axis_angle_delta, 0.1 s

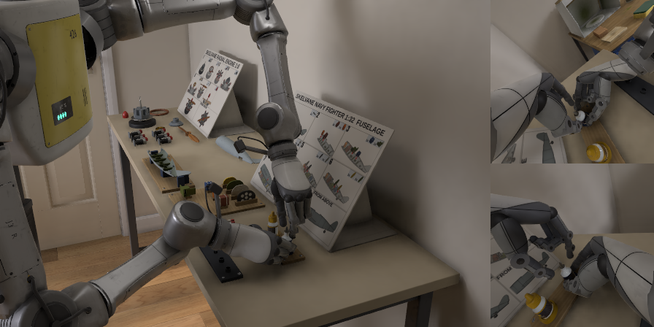R 546 48 29, 52 69 -50, 80 -60 0, 9, tips 16 32 134, 17 66 135, 7 48 68, -11 46 60. L 551 52 71, 1 0 -100, -43 90 0, 22, tips 14 -24 134, 17 -77 135, 7 -48 78, -11 -43 71. Base. Camera 561 -901 597, -10 92 -37, 100 10 -2

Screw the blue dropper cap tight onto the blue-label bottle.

right position: 0.0 0.0 -0.2; rotation: -0.64 0.76 -0.14 0.1; gripper: 0.0; thumb: 0.0 2.2 -0.7; index: 0.3 -2.0 -0.7; middle: 0.0 0.0 0.0; ring: 0.0 -0.1 0.1
left position: 0.0 0.0 0.0; gripper: 2.2; thumb: 0.0 0.0 0.0; index: 0.0 0.0 0.0; middle: 0.0 0.0 0.2; ring: 0.0 0.0 0.0
base: 0.0 0.0 0.0
